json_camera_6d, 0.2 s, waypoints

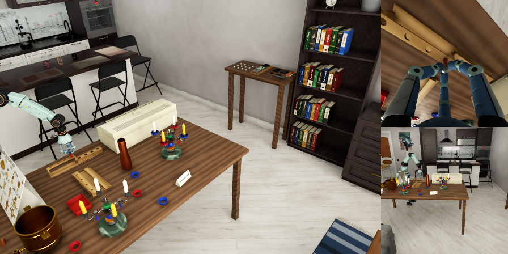R -853 175 1958, 6 85 52, 64 -43 64, 13, tips 0 -10 146, 15 8 146, -14 7 146. Base. Camera 1230, -6 -85 -52
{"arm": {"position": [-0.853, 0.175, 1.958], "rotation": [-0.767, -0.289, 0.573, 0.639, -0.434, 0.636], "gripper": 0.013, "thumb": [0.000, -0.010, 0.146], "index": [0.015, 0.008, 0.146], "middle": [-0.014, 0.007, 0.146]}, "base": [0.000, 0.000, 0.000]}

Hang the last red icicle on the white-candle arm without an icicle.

{"arm": {"position": [-0.854, 0.141, 1.937], "rotation": [-0.789, -0.274, 0.550, 0.611, -0.444, 0.655], "gripper": 0.000, "thumb": [0.000, 0.001, 0.139], "index": [-0.002, -0.001, 0.137], "middle": [0.002, -0.001, 0.137]}, "base": [0.000, 0.000, 0.000]}
